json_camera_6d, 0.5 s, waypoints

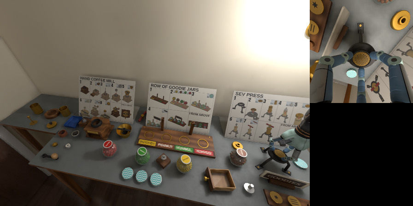R 624 245 645, -1 77 63, 24 -61 75, 47, tips 0 -32 146, 27 16 146, -28 16 146. Base. Camera 707, 0 -77 -64
{"arm": {"position": [0.624, 0.245, 0.645], "rotation": [-0.972, -0.153, 0.179, 0.235, -0.614, 0.753], "gripper": 0.047, "thumb": [0.000, -0.032, 0.146], "index": [0.027, 0.016, 0.146], "middle": [-0.028, 0.016, 0.146]}, "base": [0.000, 0.000, 0.000]}

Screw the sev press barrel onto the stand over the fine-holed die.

{"arm": {"position": [0.639, 0.231, 0.607], "rotation": [-0.984, -0.021, 0.178, 0.138, -0.722, 0.678], "gripper": 0.066, "thumb": [0.000, -0.041, 0.146], "index": [0.035, 0.021, 0.146], "middle": [-0.036, 0.021, 0.146]}, "base": [0.000, 0.000, 0.000]}
